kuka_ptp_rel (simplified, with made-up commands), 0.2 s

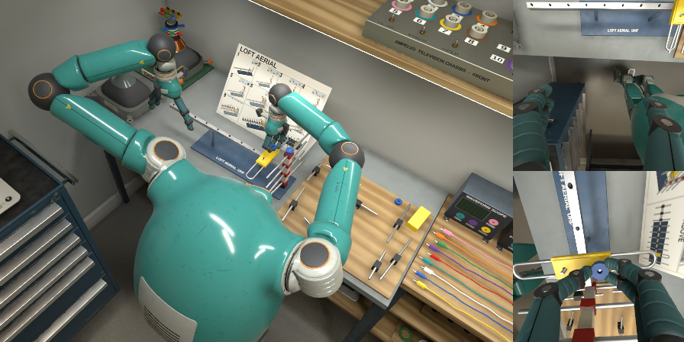R joints 108 9 -75 64 93 -88 77, 450 149 151, 0 1 -100, 100 0 0, 15, tips 0 -16 145, 12 16 146, -12 15 146. L joints 93 130 -51 135 -50 100 -55, 215 377 333, 0 0 -100, 0 -100 0, 126, tips 0 75 145, 12 -74 147, -12 -74 147. Torso joints 466. Base. Camera -361 -315 1186, 52 34 -78, 60 -80 6

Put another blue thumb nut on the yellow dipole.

R: PTP_REL {A1 0.82, A2 -0.42, A3 -1.27, A4 -1.13, A5 1.50, A6 0.60, A7 22.59}
R: GRIP(0.4)
L: PTP_REL {A1 -0.04, A2 0.02, A3 -0.10, A4 0.01, A5 -0.05, A6 -0.06, A7 -0.06}
